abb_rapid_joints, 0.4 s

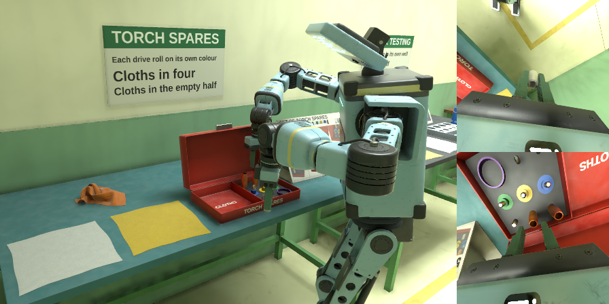R joints 113 27 -122 109 -85 61 -52, 404 -119 119, 1 1 -100, 77 64 2, 34. L joints 96 82 -90 132 -93 89 -130, 304 365 183, 0 1 -100, 0 100 1, 18. Torso joints 513. Base. Camera 226 1324 665, 19 -93 -32, -98 -22 4
T_ROB_R: MoveAbsJ [113.3,26.8,-122.1,108.8,-85.4,61.4,-52.5], vmax, fine, tool0;
T_ROB_R: g_MoveTo 33.8;
T_ROB_L: MoveAbsJ [95.6,82.4,-89.9,132.2,-92.7,88.5,-130.2], vmax, fine, tool0;
T_ROB_L: g_MoveTo 18.2;
Set_torso [513.4];
Set_base [0.0,0.0,0.0];

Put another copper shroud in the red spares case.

T_ROB_R: MoveAbsJ [117.7,29.0,-119.6,113.2,-82.1,64.8,-51.4], vmax, fine, tool0;
T_ROB_R: g_MoveTo 46.8;
T_ROB_L: g_MoveTo 13.3;
